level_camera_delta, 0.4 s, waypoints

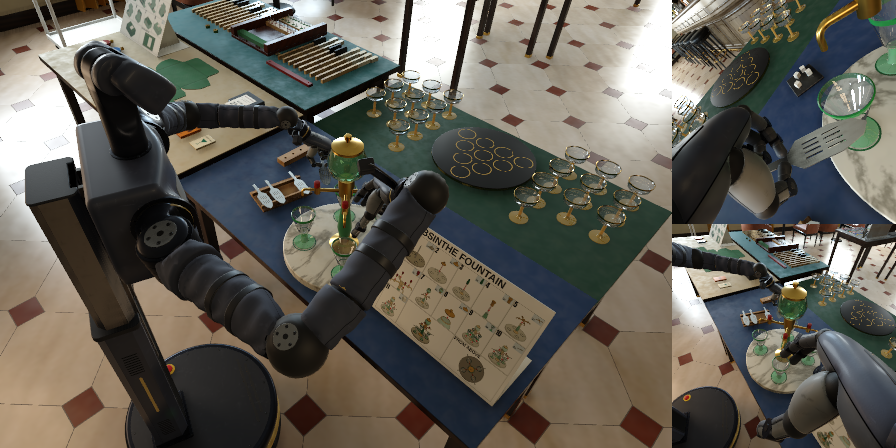R 59 671 715, -49 87 7, 14 0 99, 80, tips 15 -1 125, 24 94 125, 6 94 125, -10 41 66, -22 39 59. L -24 1027 1329, 7 100 -7, -98 5 -19, 0, tips 17 -35 106, 19 -55 108, 6 -43 68, -10 -41 60, -22 -40 54. Base. Camera 1193, 1 70 72, 100 -2 0

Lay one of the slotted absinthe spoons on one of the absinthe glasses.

R501500500500500500501t500500500i500500500m500500500r500500500l500500500 L575497459497520496500t500499499i500501499m500500501r500500500l500500500 B500500500
